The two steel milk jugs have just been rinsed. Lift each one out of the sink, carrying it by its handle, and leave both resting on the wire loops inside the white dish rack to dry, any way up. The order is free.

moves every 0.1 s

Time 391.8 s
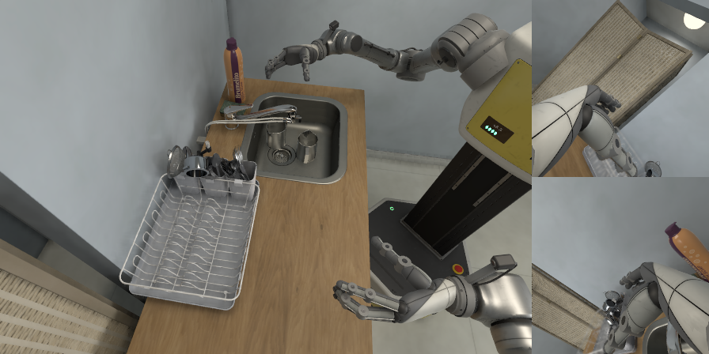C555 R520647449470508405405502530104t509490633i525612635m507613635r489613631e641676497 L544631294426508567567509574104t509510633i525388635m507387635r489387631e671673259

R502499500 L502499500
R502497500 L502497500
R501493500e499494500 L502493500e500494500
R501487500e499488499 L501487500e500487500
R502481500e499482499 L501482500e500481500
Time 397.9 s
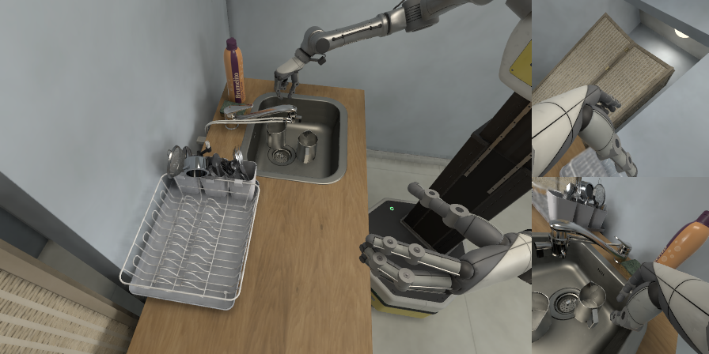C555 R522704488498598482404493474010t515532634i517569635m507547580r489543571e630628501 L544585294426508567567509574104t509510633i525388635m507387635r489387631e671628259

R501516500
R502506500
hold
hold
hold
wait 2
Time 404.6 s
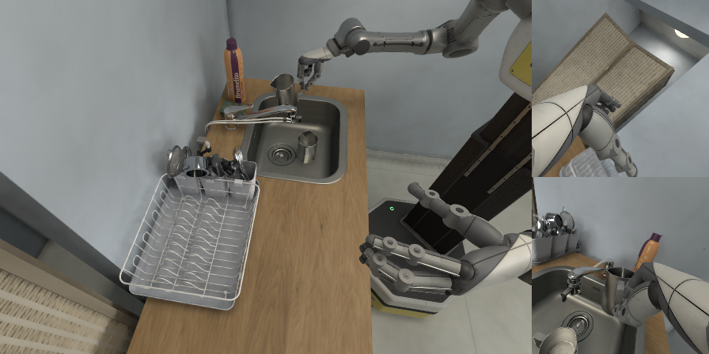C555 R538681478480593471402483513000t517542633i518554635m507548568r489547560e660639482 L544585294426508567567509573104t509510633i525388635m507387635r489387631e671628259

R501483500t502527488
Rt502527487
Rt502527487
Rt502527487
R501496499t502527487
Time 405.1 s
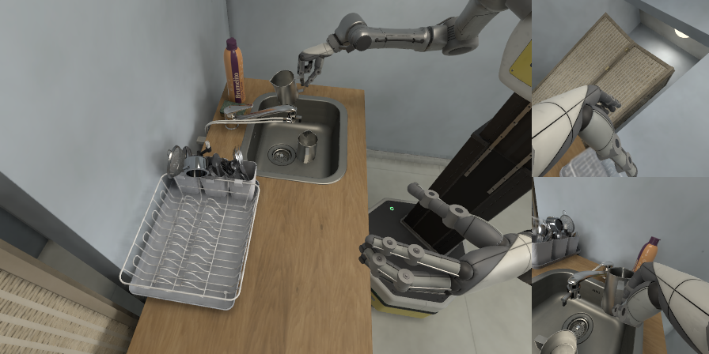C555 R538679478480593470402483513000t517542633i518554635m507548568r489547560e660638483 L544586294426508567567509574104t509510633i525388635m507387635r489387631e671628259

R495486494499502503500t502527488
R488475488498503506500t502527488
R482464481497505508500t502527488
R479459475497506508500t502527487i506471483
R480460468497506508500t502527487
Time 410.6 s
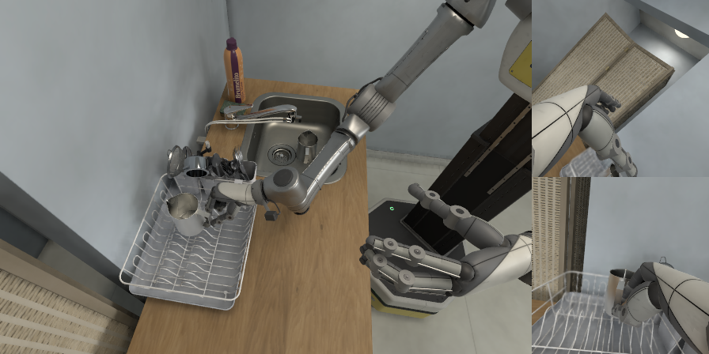C555 R465684342447579469417459538000t517541633i518554634m507548568r489547560e576646409 L544586293426508567567509574104t509510633i525388635m507387635r489387631e671628259

Rt499528487
Rt499528487
Rt499528487
Rt499528487
R502498501500500500500t499514495i503485493
Rt500501500i500499500
Rt500499500i500501500
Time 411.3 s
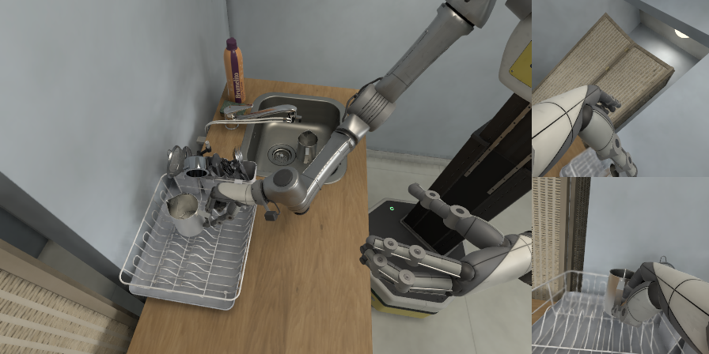C555 R465684342447579469417460538000t517540634i518556635m507548568r489547560e576646409 L544586293426508567567509574104t509510633i525388635m507387635r489387631e671628259

R501499501
Rt500500499i500500499
Rt500499499
Rt499496500i499505500m500500501
Rt499494500i499509500m500501504r500498505
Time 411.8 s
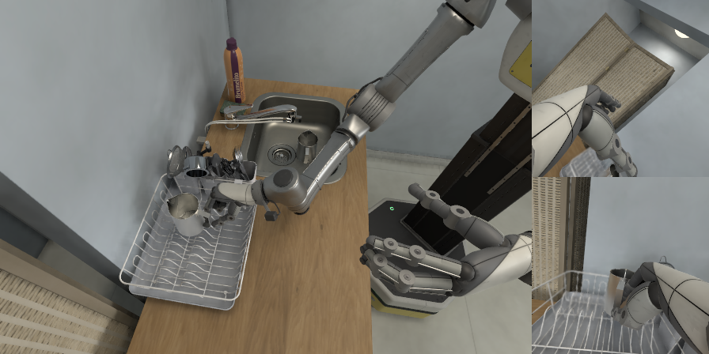C555 R465684342447579469417459538001t516537633i518559634m507548569r489547561e576646409 L544586293426508567567509574104t509510633i525388635m507387635r489387631e671628259

Rt499495501i499510501m500500505
Rt500499501i499505501m500498508r500499506
R502500504t500502501m500498506r500499506
R505502510m500500502
R512499513t500501500m500500502r500499503
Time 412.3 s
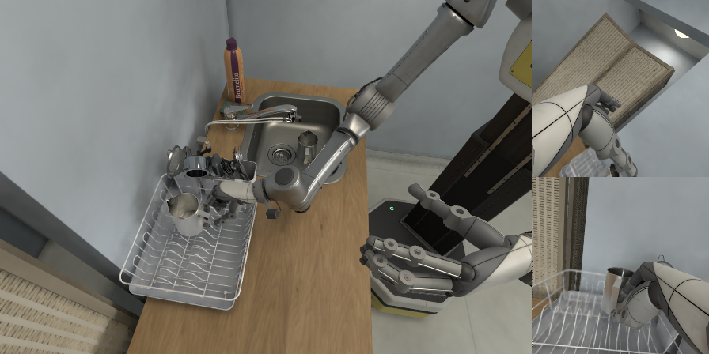C555 R466685344447579469417459538005t516535634i517566636m507547577r489544570e577647411 L544586293426508567567509574104t509510633i525388635m507387635r489387631e671628259

R521490512m500500502
R529481508501501499500e516511515
R535474504501502498500m500500502r500500501e518510510
R540473505503504496500e520510505
R544477511504506493500e516507507
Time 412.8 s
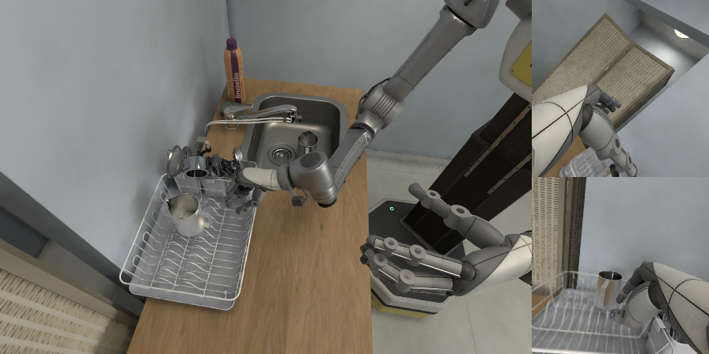C555 R484674348449582473417462541005t516535634i517566636m507547580r489544571e587653418 L544586293426508567567509573104t509510633i525388635m507387635r489387631e671628259

R546483517506508491500e513506507
R545489524507510489500e507503509
R542496531508511488500e508504507
R537502536509511487500e513505504
R533507540509512487500e516506502
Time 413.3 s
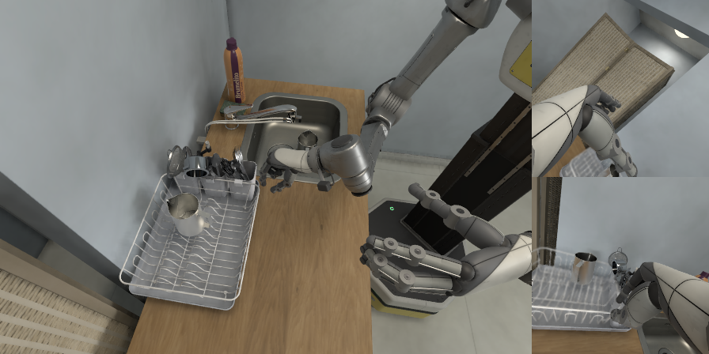C555 R504672362462592490418472550005t516535634i517566636m507547580r489544572e594656423 L544586293426508567567509573104t509510633i525388635m507387635r489387631e671628259

R530510542509512487500e515505503
R527512544508512487500e513504504
R524513545508512486500e512503505
R523515545509512487500e510503506
R522516545509512487500e511503505
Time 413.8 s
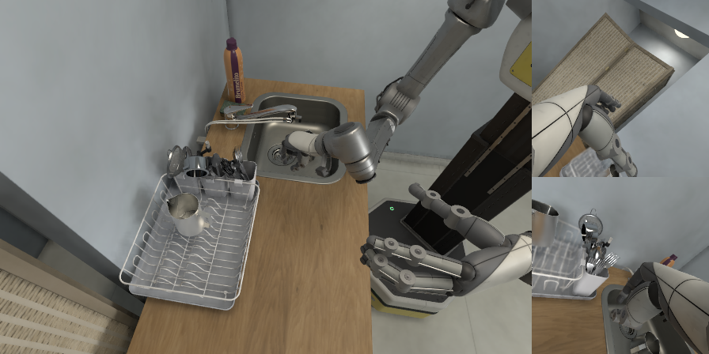C555 R521679387486599510426483565005t516535634i517566636m507547580r489544572e603659427 L544586293426508567567509573104t509510633i525388635m507387635r489387631e671628259

R521517546509512487500e514503503
R520518545508512487500e512502504
R519520546509512487500
R516522546509512486500
R513525544508511487500e504501503
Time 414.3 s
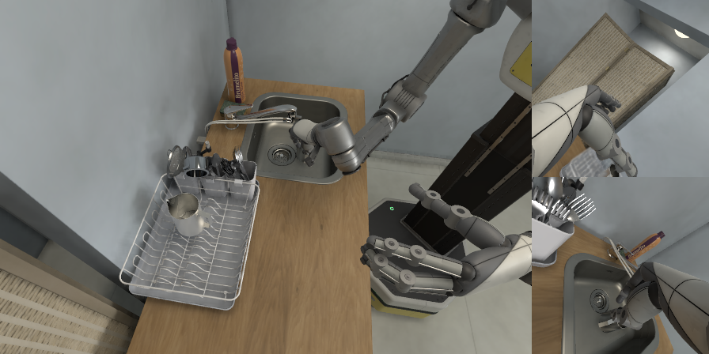C555 R532690411513596524438490577005t516535634i517566636m507547580r489544572e609660431 L544585293426508567567509574104t509510633i525388635m507387635r489387631e671628259

R510527542508510489500e504501502
R507528537506508491500
R505529529504505494500
R503527521502503497500
R501522515
